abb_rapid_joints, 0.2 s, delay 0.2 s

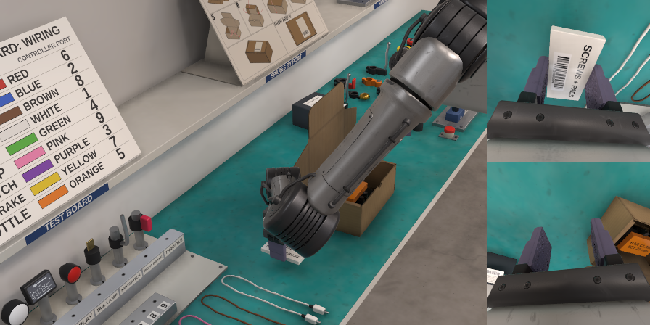R joints 10 59 -48 114 46 -75 15, 328 -335 949, 0 0 -100, -52 85 0, 54. L joints 29 35 -72 92 40 -72 57, 392 181 857, 0 0 -100, 0 100 0, 49. Torso joints 571. Base. Camera -262 1239 1816, 50 -70 -51, -83 -56 -5
T_ROB_R: MoveAbsJ [10.3,59.3,-47.8,114.5,46.4,-75.2,15.0], vmax, fine, tool0;
T_ROB_R: g_MoveTo 53.7;
T_ROB_L: MoveAbsJ [29.3,34.7,-71.9,91.7,40.4,-72.3,56.9], vmax, fine, tool0;
T_ROB_L: g_MoveTo 48.8;
Set_torso [570.9];
Set_base [0.0,0.0,0.0];

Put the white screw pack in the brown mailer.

T_ROB_R: MoveAbsJ [10.3,59.3,-47.8,114.5,46.4,-75.3,15.0], vmax, fine, tool0;
T_ROB_L: MoveAbsJ [34.9,31.0,-79.1,100.8,40.5,-80.2,46.9], vmax, fine, tool0;
T_ROB_L: g_MoveTo 43.1;
Set_base [0.0,0.1,0.0];
